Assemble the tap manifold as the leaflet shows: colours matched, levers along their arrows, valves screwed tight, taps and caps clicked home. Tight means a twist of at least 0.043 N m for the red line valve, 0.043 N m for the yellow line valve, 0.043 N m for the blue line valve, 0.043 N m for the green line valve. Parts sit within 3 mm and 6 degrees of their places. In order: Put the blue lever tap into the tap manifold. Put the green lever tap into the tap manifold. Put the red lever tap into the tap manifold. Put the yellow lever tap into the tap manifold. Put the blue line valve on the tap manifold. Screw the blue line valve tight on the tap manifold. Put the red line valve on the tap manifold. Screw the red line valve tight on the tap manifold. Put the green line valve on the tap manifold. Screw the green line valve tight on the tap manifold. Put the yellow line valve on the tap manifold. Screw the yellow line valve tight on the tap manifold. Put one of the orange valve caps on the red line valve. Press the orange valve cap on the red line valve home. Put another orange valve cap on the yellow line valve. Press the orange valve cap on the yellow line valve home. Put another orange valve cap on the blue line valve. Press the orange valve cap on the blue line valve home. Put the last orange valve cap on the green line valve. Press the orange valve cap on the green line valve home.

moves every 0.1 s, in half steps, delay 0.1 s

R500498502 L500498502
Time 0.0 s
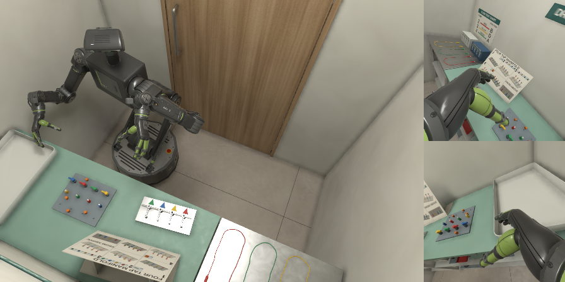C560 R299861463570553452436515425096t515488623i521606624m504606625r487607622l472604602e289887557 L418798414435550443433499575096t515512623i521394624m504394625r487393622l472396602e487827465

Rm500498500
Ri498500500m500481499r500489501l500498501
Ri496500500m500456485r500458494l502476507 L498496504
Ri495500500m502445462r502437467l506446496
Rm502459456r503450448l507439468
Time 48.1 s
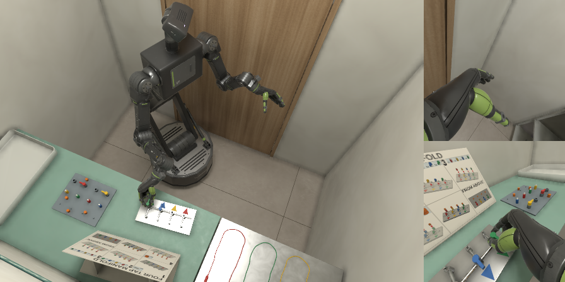C560 R433870375508571430401496485002t515535624i516559625m507545563r490543556l478542551e417870470 L597841500533549420410491458096t515512623i521394624m504394625r487393622l472396602e534873572

hold
hold
R500496502
hold
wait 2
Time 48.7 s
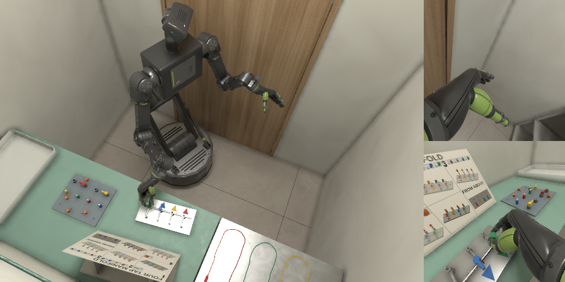C560 R433869374508571430401496485002t515535624i516559625m507545563r490543556l478542551e418870470 L597841500533549420410491458096t515512623i521394624m504394625r487393622l472396602e534873572

R502498502498498500500
R502500500
R502502502
R500502502
R500506502
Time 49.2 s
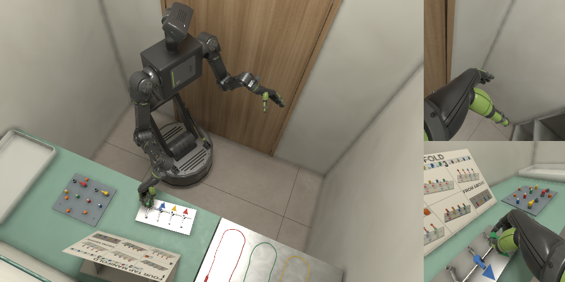C560 R433870374508571430401496484002t515535624i516559625m507545563r490543556l478542551e417870470 L597841500533549420410491458096t515512623i521394624m504394625r487393622l472396602e534873572

R500510502
hold
R500502502
hold
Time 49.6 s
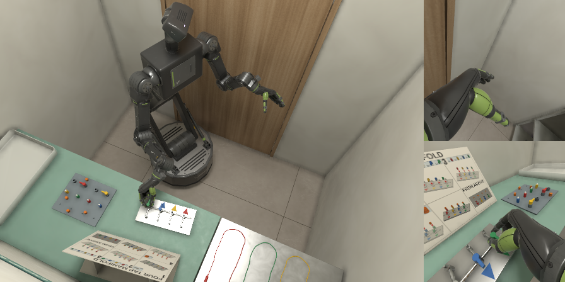C560 R433872374508571430401496484002t515535624i516559625m507545563r490543556l478542551e417871471 L597841500533549420410491458096t515512623i521394624m504394625r487393622l472396602e534873572

hold
hold
R498506502t502523491i504477490l501499501
R498514502500498500500t504531485i506469484
R498518502t504532484i505469483
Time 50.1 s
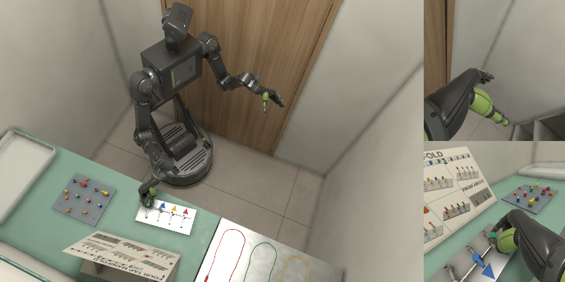C560 R433872374508571430401496484002t515535624i517559625m507545563r490543556l478542551e417871471 L597841500533549420410491458096t515512623i521394624m504394625r487393622l472396602e534873572

R498518500t504533484i503469483
R498516500l500501499
R498520500
R498522500
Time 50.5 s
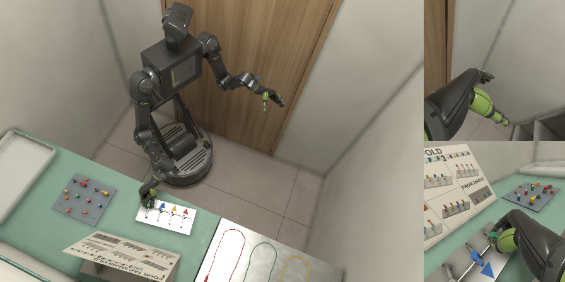C560 R433875374509570429402496483000t516536624i517558625m507545563r490543556l479541551e417871473 L597841500533549419410491458096t515512623i521394624m504394625r487393622l472396602e534873572

R498520500
R498510502e494498498
R498500504
R498494506
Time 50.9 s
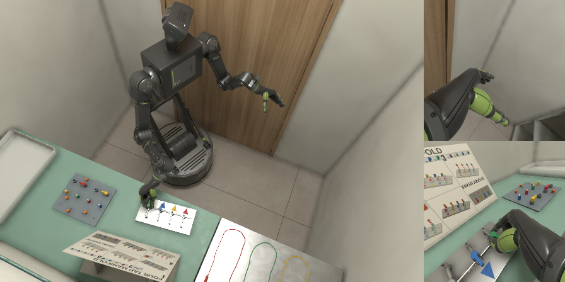C560 R433875374509570429402495483000t518537623i517557624m507545563r490543556l478542551e417871472 L597841500533549420410491458096t515512623i521394624m504394625r487393622l472396602e534873572

R498488508
R498488510
R498488510
hold
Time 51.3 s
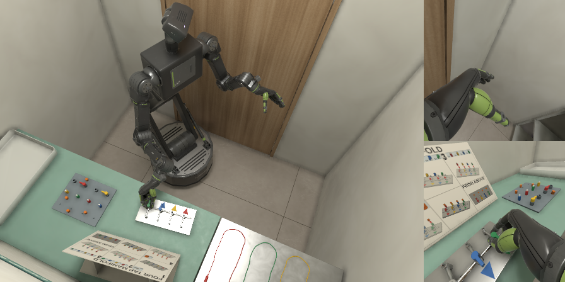C560 R434875374509571430402496483000t516537624i517557624m507545563r490543556l478542551e417871472 L597841499533549420410492458096t515512623i521394624m504394625r487393622l472396602e534873573

hold
R498488508
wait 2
R498492508t501517494i502484494
R498494508t501500500i500499500
Rt500498500i500502500
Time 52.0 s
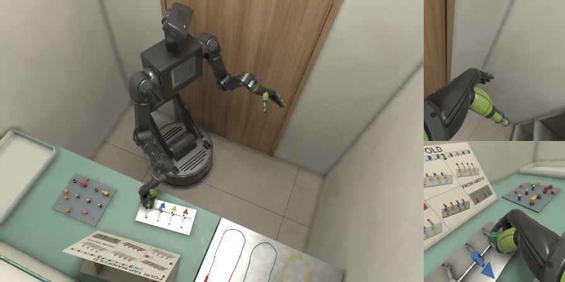C560 R433875374509571430402496483000t516536624i517558625m507545563r490543556l478542551e417871472 L597841500533549420410492458096t515512623i521394624m504394625r487393622l472396602e534873573

Rt500497500i500504500
R500492504t499490500i500510500m500500502r500499502l500499501
R500488504t499489500i499512500m500499505r500498504l501497503
R500476506t499491500i499507500m500500506r500499503l500499504
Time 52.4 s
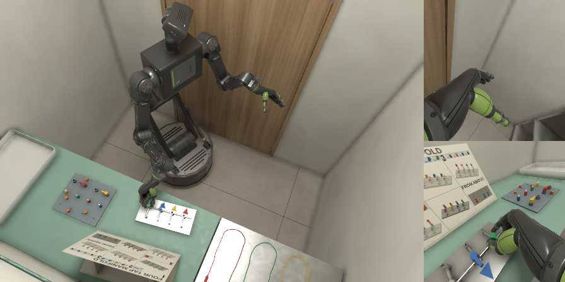C560 R433874374509571430402496483012t516528624i517565625m507544564r490542557l478542551e416871472 L597841500533549420410491458096t515512623i521394624m504394625r487393622l472396602e534873573

R500464512t499497500i499502500m499500506r500499506l500499503
R497462522t499501500m499500506l500499506
R497470528r500499505
R497484522t500501500m500500502
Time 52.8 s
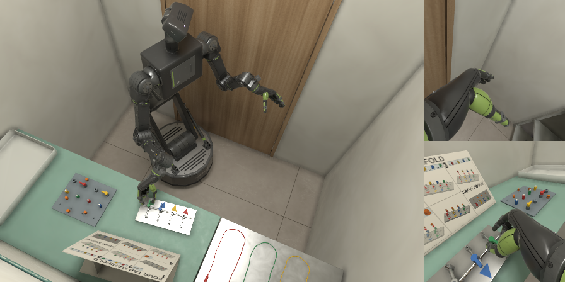C560 R433868377509571430402496483019t515523624i516570625m506544572r490541564l478539557e417871472 L597841500533549420410491458096t515512623i521394624m504394625r487393622l472396602e534873573

R500492510m500500501
hold
Rr500500501
Ri499500500
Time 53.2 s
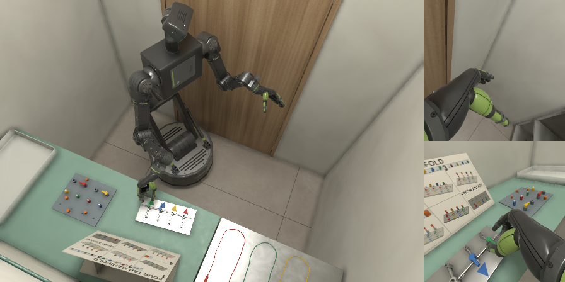C560 R433866379509571430402495483018t515524624i516570625m506543574r490540566l478539559e417871472 L597841500533549420410491458096t515512623i521394624m504394625r487393622l472396602e534873573

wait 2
R496508508496504496500
R494518512492506494500e493508518
R496514510494504494500
R498504504496502498500
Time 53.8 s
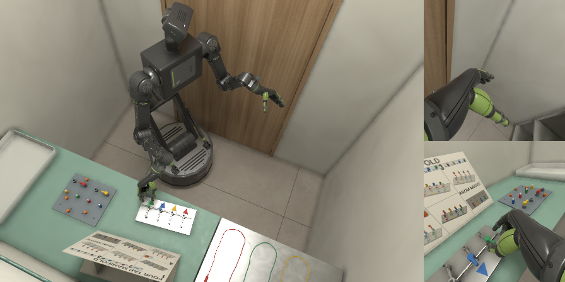C560 R432869380509569428401498486018t515524624i515570625m506543574r490540566l478539559e416872475 L597841500533549420410491458096t515512623i521394624m504394625r487393622l472396602e534873572

hold
hold
hold
R500508492498500498500t500503500i500497500
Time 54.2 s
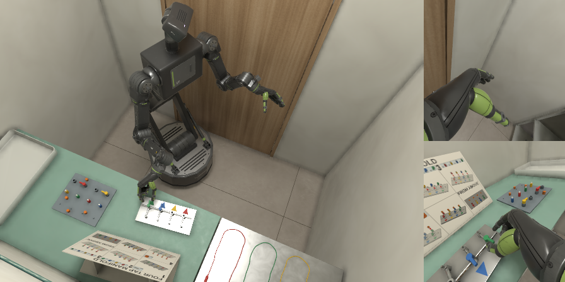C560 R432869380509568427401498486018t515524624i515570625m506543574r490540566l478539559e416873475 L597841500533549420410491458096t515512623i521394624m504394625r487393622l472396602e534873572

R501520480t501514497i502487497m500500498r500500498l501500499
R501522478t500505499i500495499m500500501r499500500l501500500
R501514484t501516496i502485496m500500498r500500498l500500498
R500506492t500501500i500500501m500500501r500500501l500500501
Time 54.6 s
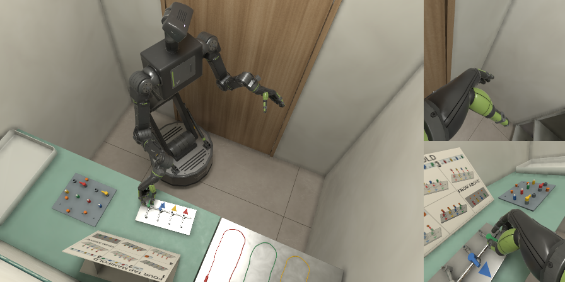C560 R433873377510567426401499486005t516532623i516562624m506543573r490540565l479539559e416872475 L597841500533549420410491458096t515512623i521394624m504394625r487393622l472396602e534873572

R500502498t501511497i501491497m500500498r500501498l500501498
Rt500493502i499508502m500500502r500500501l500500501
R498502498500502500500t500491502i498509502
Rt500490502i498510502
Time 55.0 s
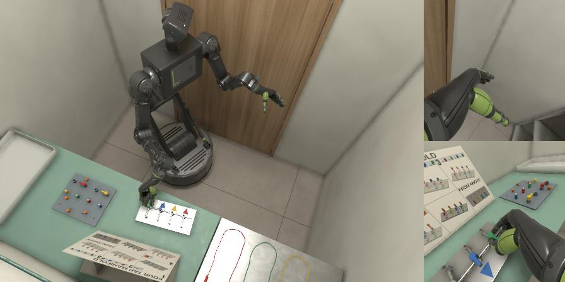C560 R433874376510567426401499486003t515533623i516560624m506543572r490540564l479540558e417872474 L597841500533549420410491458096t515512623i521394624m504394625r487393622l472396602e534873572

Rt500496501i499503501
Rt500501500i500499500
hold
hold
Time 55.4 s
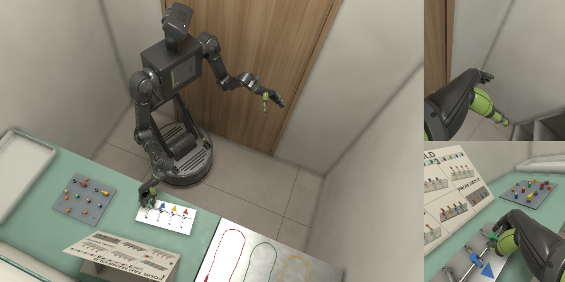C560 R433875375509567426401499487016t515525625i515568626m506543574r490540566l478539559e417872474 L597841500533549420410491458096t515512623i521394624m504394625r487393622l472396602e534873572

Ri500499500
R500496502t500506500i501494500
hold
Rt500505500i501494500
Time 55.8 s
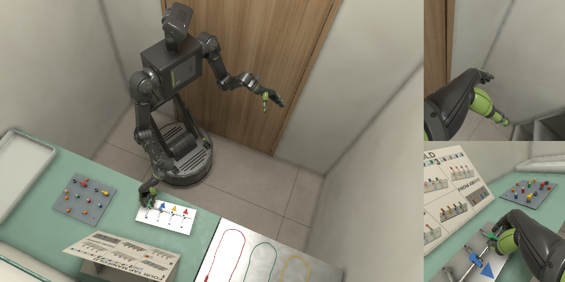C560 R433874375509567426401499487009t515530625i515564626m506543574r490540566l478539559e417872474 L597841500533549420410491458096t515512623i521394624m504394625r487393622l472396602e534873572

Rt500501500i500494500
Ri500494500
Rt500502499i500498499
Rt500509497i501494497m500500499r500500499
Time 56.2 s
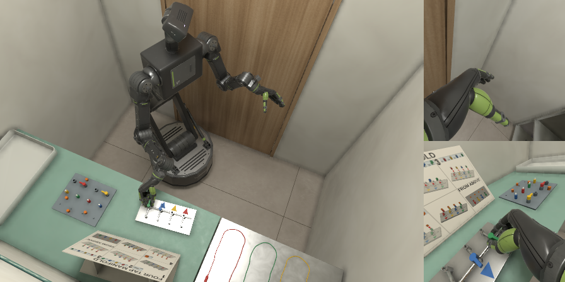C560 R433874375509567426401499487006t515531625i516559626m506543574r490540566l478539559e417872474 L597841500533549420410491458096t515512623i521394624m504394625r487393622l472396602e534873572

Rt501515495i502488495m500500497r500500497l501500498
Rt502518494i503485494
Rm500500497r500500497l501501497
Rm500500497r500500497
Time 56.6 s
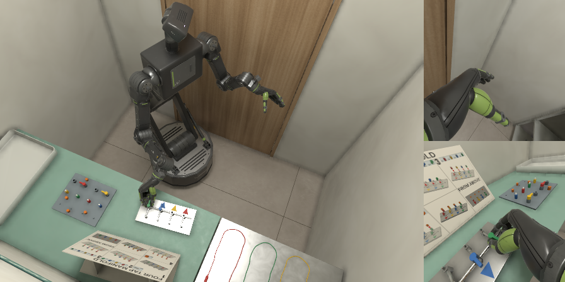C560 R433874375509567426401499487003t515533624i516559625m506544572r490540563l479539558e417872474 L597841500533549420410491458096t515512623i521394624m504394625r487393622l472396602e534873572

Rm500500497r500500497l501500498
Rt501516495m500500497r500500497l500500498
hold
Rm500500497r500501497l500500498
hold
Rm500500497l500501498
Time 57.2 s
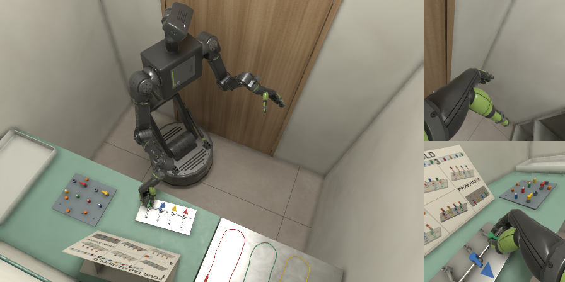C560 R433874375509567426401499487003t515533624i517558625m506544567r491540558l479540553e417872474 L597841500533549420410491458096t515512623i521394624m504394625r487393622l472396602e534873572

R498494502
Rt502516495m500501498r499501499
hold
Rm500501498r499501499l500501499
hold
Rt502520493i502482493m500500499r500502499
Rt504530487i504472486m500500501r500501500
Rt505534485i506469484
Rt505534484
hold
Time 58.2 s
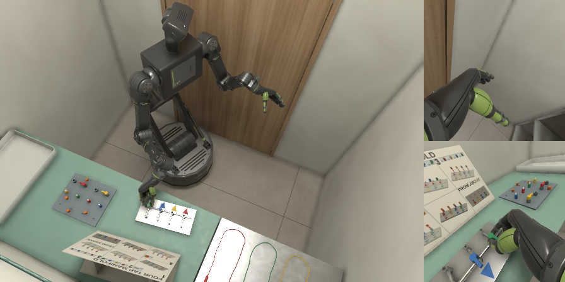C560 R433874375509567426401499487003t515533624i516558625m506545563r490543556l478542551e417872474 L597841500533549420410491458096t515512623i521394624m504394625r487393622l472396602e534873572

Rm500500499
hold
R498496502500496500500
R496494502500484500500
R494494500500472500500
R494492500498464500500e437496516
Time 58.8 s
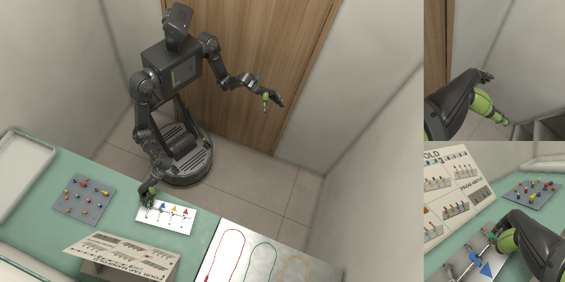C560 R433874375514567428402499480003t515534624i516558625m507545562r490543556l478542551e415872475 L597841500533549420410491458096t515512623i521394624m504394625r487393622l472396602e534873572

R492492500498460500500
R494492500500460500500
R494498500500466500500
R498500502500492500500
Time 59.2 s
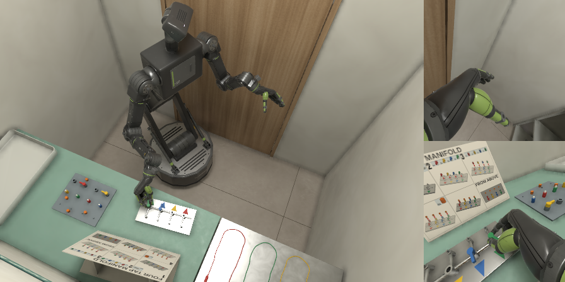C560 R432873375532567433410499456003t516534624i516558625m507545562r490543556l478542551e402871478 L597841500533549420410491458096t515512623i521394624m504394625r487393622l472396602e534873573

R502500504500518500500
R506500504500530500500
R506500504500528500500e542506485
R502500504500520500500
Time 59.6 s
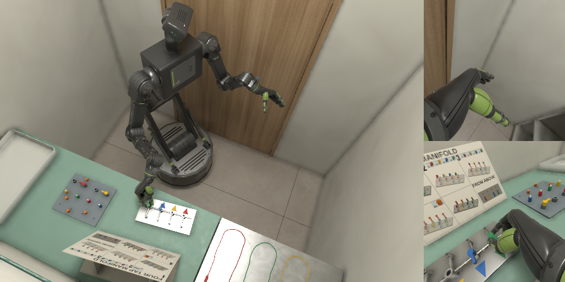C560 R433873375526567430407499464003t516534624i516558625m507545562r490543556l478542551e405872478 L597841500533549420410491458096t515512623i521394624m504394625r487393622l472396602e534873572

R500498502500510500500
hold
hold
hold
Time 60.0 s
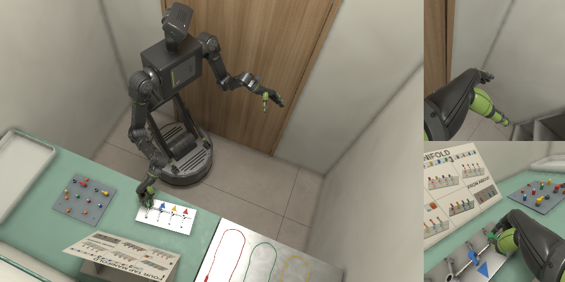C560 R432874375521567429404499471003t516534624i516558625m507545562r490543556l478542551e409872477 L597841500533549420410491458096t515512623i521394624m504394625r487393622l472396602e534874572

hold
R500498502
hold
hold
R502498502500512500500
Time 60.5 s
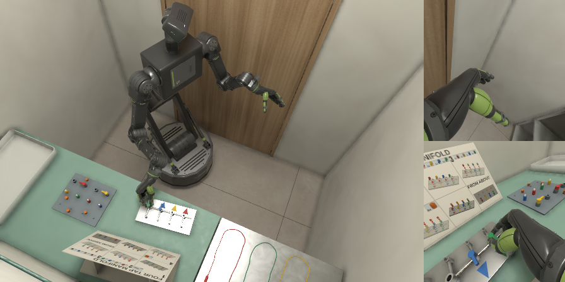C560 R433874375521567429404499470003t516534624i516558625m507545562r490543556l478542551e409872477 L597841500533549420410491458096t515512623i521394624m504394625r487393622l472396602e534874572

R504498504500524500500
R504498504500530500500
R504500504500528500500
R502506502500516500500
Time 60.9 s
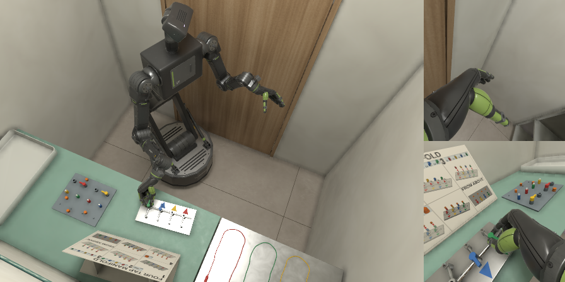C560 R433874375513567427402499481003t516534624i516558625m507545562r490543556l478542551e416872475 L597841500533549420410491458096t515512623i521394624m504394625r487393622l472396602e534874572

R500512500500506500500
R498516500
R498522500
R498524498
